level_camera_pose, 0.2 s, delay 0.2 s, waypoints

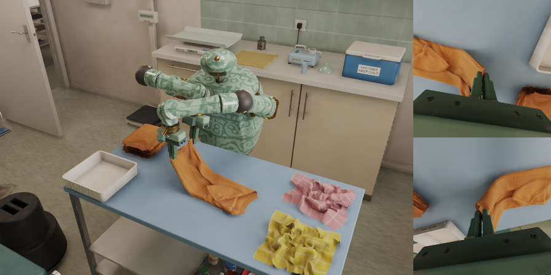R -74 838 1337, -15 96 -25, 84 -1 -54, 5. L -152 837 1225, 0 100 0, -84 0 55, 4. Base. Camera 1001, -1 52 85, 100 2 0
R482710584485596475584499446005 L462709556500600500416500555004 B500500500

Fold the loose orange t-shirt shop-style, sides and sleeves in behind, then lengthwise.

R482710584484596475584500446007 L462709556500600500416500554000
